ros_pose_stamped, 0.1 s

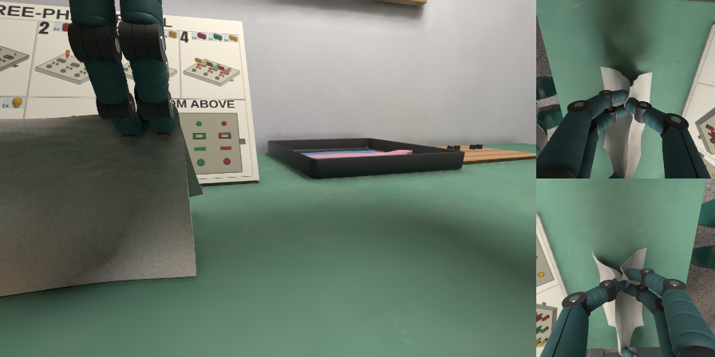R 372 14 99, 2 0 -100, -100 2 -2, 0, tips 0 -8 141, 12 7 142, -12 2 144. L 386 200 96, 2 1 -100, 100 -1 2, 0, tips 0 8 141, 12 -5 142, -12 -1 144. Base. Head -14 14. Camera 179 -23 102, 94 -24 -25, -25 -97 0
right_pose: {position: {x: 0.3723, y: 0.0142, z: 0.0991}, orientation: {x: -0.698, y: 0.716, z: -0.006, w: 0.008}}
right_gripper: {position: 0.0000}
right_thumb: {thumb_x: 0.0000, thumb_y: -0.0079, thumb_z: 0.1408}
right_index: {index_x: 0.0115, index_y: 0.0071, index_z: 0.1425}
right_middle: {middle_x: -0.0115, middle_y: 0.0021, middle_z: 0.1441}
left_pose: {position: {x: 0.3858, y: 0.2002, z: 0.0959}, orientation: {x: 0.712, y: 0.702, z: 0.009, w: 0.004}}
left_gripper: {position: 0.0000}
left_thumb: {thumb_x: 0.0000, thumb_y: 0.0076, thumb_z: 0.1411}
left_index: {index_x: 0.0115, index_y: -0.0049, index_z: 0.1425}
left_middle: {middle_x: -0.0115, middle_y: -0.0011, middle_z: 0.1443}
base: {forward: 0.0000, left: 0.0000, turn_left: 0.000}
head: {pan: -0.248, tilt: 0.251}

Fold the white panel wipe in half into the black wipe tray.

right_pose: {position: {x: 0.3828, y: 0.0054, z: 0.1193}, orientation: {x: -0.698, y: 0.716, z: -0.011, w: 0.016}}
right_thumb: {thumb_x: 0.0000, thumb_y: 0.0171, thumb_z: 0.1258}
right_index: {index_x: 0.0115, index_y: -0.0094, index_z: 0.1341}
right_middle: {middle_x: -0.0115, middle_y: -0.0215, middle_z: 0.1299}
left_pose: {position: {x: 0.3916, y: 0.1914, z: 0.1159}, orientation: {x: 0.712, y: 0.701, z: 0.014, w: 0.012}}
left_gripper: {position: 0.0003}
left_thumb: {thumb_x: 0.0000, thumb_y: -0.0169, thumb_z: 0.1251}
left_index: {index_x: 0.0115, index_y: 0.0123, index_z: 0.1330}
left_middle: {middle_x: -0.0115, middle_y: 0.0218, middle_z: 0.1302}
